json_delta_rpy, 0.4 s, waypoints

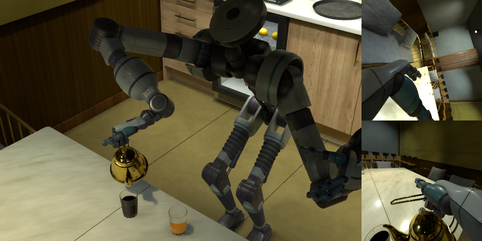R 754 -108 930, 48 10 -87, 56 -80 21, 0, tips 84 117 99, 33 58 73, 7 55 67. L 624 598 1135, 72 -69 11, -67 -64 38, 119, tips 21 13 152, 30 -130 154, 6 -130 154. Camera 1731 1066 2050, -63 -56 -54, -65 76 -2

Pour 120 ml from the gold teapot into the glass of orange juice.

{"right": {"position": {"x": -1.9, "y": -0.9, "z": 2.8}, "rotation": {"roll": 0.0, "pitch": 0.5, "yaw": 0.0}, "thumb": {"thumb_x": -0.8, "thumb_y": 0.3, "thumb_z": 0.2}, "index": {"index_x": 0.3, "index_y": 1.7, "index_z": -2.0}, "middle": {"middle_x": 0.0, "middle_y": 2.4, "middle_z": -0.5}}, "left": {"position": {"x": -0.9, "y": 0.4, "z": 0.4}}}
